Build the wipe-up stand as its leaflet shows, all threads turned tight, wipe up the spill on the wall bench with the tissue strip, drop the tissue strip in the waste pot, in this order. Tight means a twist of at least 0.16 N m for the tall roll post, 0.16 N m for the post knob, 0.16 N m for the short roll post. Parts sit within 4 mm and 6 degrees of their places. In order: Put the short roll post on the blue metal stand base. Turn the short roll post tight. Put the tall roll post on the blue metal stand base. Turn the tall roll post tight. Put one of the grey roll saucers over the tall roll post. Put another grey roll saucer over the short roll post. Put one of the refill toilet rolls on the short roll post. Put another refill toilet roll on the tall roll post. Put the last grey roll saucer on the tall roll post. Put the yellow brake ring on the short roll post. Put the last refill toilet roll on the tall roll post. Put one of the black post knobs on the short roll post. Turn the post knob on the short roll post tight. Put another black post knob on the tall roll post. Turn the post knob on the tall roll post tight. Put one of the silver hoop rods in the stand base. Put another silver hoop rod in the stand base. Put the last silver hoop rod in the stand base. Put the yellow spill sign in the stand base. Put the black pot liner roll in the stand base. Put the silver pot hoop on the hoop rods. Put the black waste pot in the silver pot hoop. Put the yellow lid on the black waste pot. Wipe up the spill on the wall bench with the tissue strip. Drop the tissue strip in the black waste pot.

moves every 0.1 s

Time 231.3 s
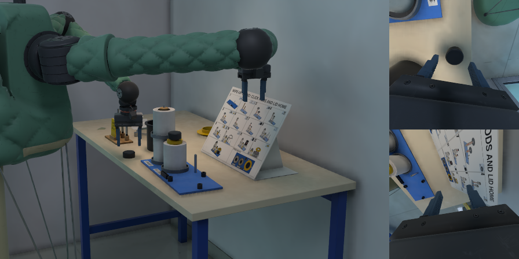C514 R556607787500600500594500535058e538544661 L437662834500600500400500491072e356547910

hold
L498511501
L497523501
L497525500e502527501
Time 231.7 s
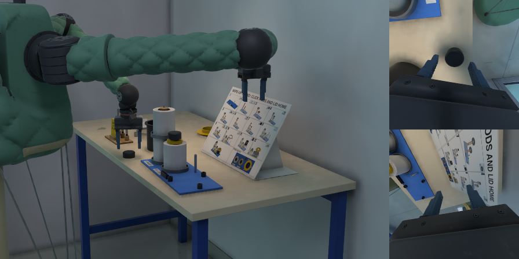C514 R556607787500600500594500535058e538544661 L436667834500600500400500491072e357550910

L498518500
L498509500
Re502502508 Le497512501
hold
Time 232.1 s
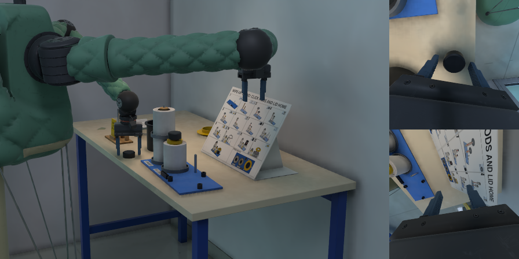C514 R556607787500600500594500535058e538545661 L436672834500600500400500491072e356556910

L499499500500500500460
L499500500500500500460
L499499500500500500460
L499498500500500499460
